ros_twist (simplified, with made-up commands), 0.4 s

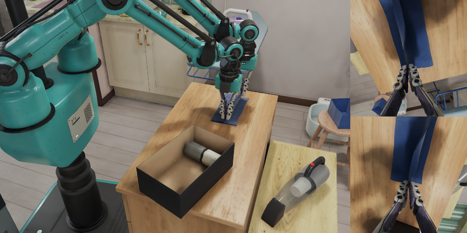R 622 128 47, 0 0 -100, 97 -23 0, 4. L 671 305 47, 0 1 -100, -97 23 0, 2. Camera 670 -848 715, -20 80 -57, 98 22 -4

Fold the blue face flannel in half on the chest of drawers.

right_twist: {linear: {x: 0.013, y: -0.004, z: -0.014}, angular: {x: 0.00, y: 0.00, z: 0.00}}
right_gripper: {position: 0.006}
left_twist: {linear: {x: 0.017, y: -0.004, z: -0.017}, angular: {x: 0.00, y: 0.00, z: 0.00}}
left_gripper: {position: 0.000}
